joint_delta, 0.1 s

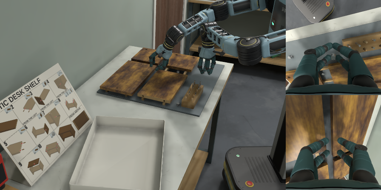R joints 73 14 -88 51 52 -66 71, 679 -158 75, 43 -19 -88, 80 -37 47, 20, tips 19 -18 131, 19 18 131, -19 18 131, -19 -18 131. L joints 73 11 -86 87 75 -93 -52, 430 -19 109, -5 4 -100, 61 79 1, 0, tips 19 5 131, 19 -8 131, -19 -13 131, -19 13 131. Torso joints 732. Base. Camera 800 1471 869, -3 -86 -52, -100 3 1

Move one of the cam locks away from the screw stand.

R500499500499500500500501t500500500i500500500m500500500r500500500 L470443474445468538490500t500498500i500504498m500505498r500495498 B500500500
